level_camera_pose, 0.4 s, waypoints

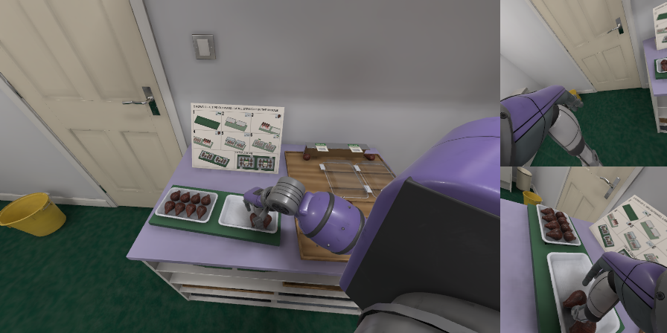R 12 513 320, 0 100 -1, -58 1 81, 26, tips 15 18 124, 15 75 125, 7 43 73, -10 40 66. L -546 178 -119, 0 100 0, 57 0 -82, 96, tips 15 12 123, 21 -106 124, 4 -106 125, -13 -107 122. Base. Head -34 42. Camera 1359, 0 68 74, 100 0 0
R503628330500600499442501581026t500500500i500500500m500500500r500500500 L364544220500600500557500418096t500500500i500500500m500500500r500500500 B500500500 E500500

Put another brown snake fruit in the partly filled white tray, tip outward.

R512619342500600499436501577026m500500501 L364545220 E501500
